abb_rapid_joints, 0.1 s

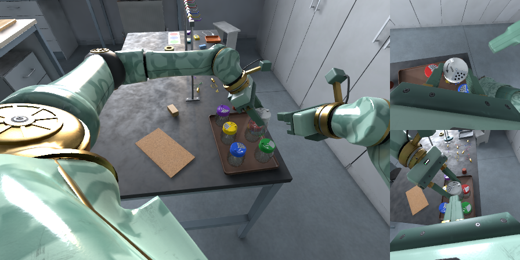R joints 65 0 -57 82 -146 72 -22, 534 175 245, 30 73 -61, 92 -38 0, 0. L joints 72 60 -71 96 -99 60 -47, 556 244 188, 35 -56 -75, -85 -53 0, 51. Torso joints 346. Camera 117 60 582, 46 51 -73, 74 -67 0
T_ROB_R: MoveAbsJ [65.4,-0.4,-57.3,82.2,-146.2,71.5,-22.4], vmax, fine, tool0;
T_ROB_R: g_MoveTo 0.0;
T_ROB_L: MoveAbsJ [71.8,59.9,-71.1,95.9,-98.7,60.2,-47.4], vmax, fine, tool0;
T_ROB_L: g_MoveTo 51.1;
Set_torso [345.6];

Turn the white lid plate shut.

T_ROB_L: MoveAbsJ [71.6,60.0,-70.9,96.1,-97.8,60.5,-48.5], vmax, fine, tool0;
T_ROB_L: g_MoveTo 39.2;
